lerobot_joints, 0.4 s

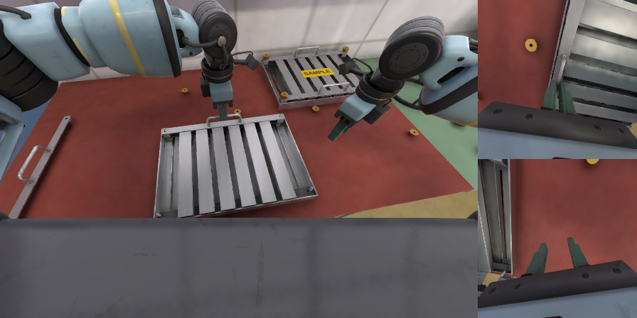R joints 111 56 -77 112 89 -97 20, 473 -277 77, 0 1 -100, 58 -82 -1, 40. L joints 127 16 -98 85 -82 85 -12, 538 46 79, 1 0 -100, -99 -17 -1, 7. Torso joints 385. Base. Head 0 60. Camera 189 0 420, 50 0 -87, 0 -100 0
{"right_j1.pos": 110.9, "right_j2.pos": 56.3, "right_j3.pos": -77.0, "right_j4.pos": 112.4, "right_j5.pos": 89.0, "right_j6.pos": -97.5, "right_j7.pos": 20.3, "right_grip.pos": 36, "left_j1.pos": 127.0, "left_j2.pos": 16.4, "left_j3.pos": -98.0, "left_j4.pos": 85.1, "left_j5.pos": -81.9, "left_j6.pos": 85.2, "left_j7.pos": -12.5, "left_grip.pos": 7, "t1.pos": 384.7, "forward.pos": 0.0, "left.pos": 0.0, "turn_left.pos": 0.0, "pan.pos": 0.0, "tilt.pos": 60.0}

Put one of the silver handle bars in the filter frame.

{"right_j1.pos": 110.9, "right_j2.pos": 56.3, "right_j3.pos": -77.0, "right_j4.pos": 112.4, "right_j5.pos": 89.0, "right_j6.pos": -97.4, "right_j7.pos": 20.3, "right_grip.pos": 36, "left_j1.pos": 126.9, "left_j2.pos": 15.9, "left_j3.pos": -98.0, "left_j4.pos": 84.5, "left_j5.pos": -81.9, "left_j6.pos": 85.3, "left_j7.pos": -12.6, "left_grip.pos": 0, "t1.pos": 384.7, "forward.pos": 0.0, "left.pos": 0.1, "turn_left.pos": 0.0, "pan.pos": -0.1, "tilt.pos": 60.0}
